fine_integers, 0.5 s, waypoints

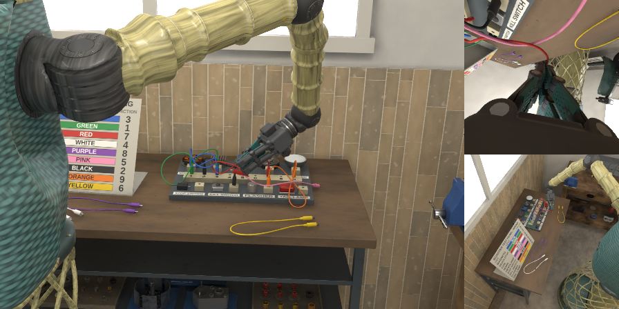R 672 -411 142, -48 68 -56, -83 -56 2, 2. Base. Camera -933 -658 775, 92 16 -35, 18 -98 2
67196,-41096,14174,-21623,11556,11655,179,0,0,0

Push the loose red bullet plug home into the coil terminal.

63163,-41339,7684,-22458,10198,12047,0,-9,0,-5
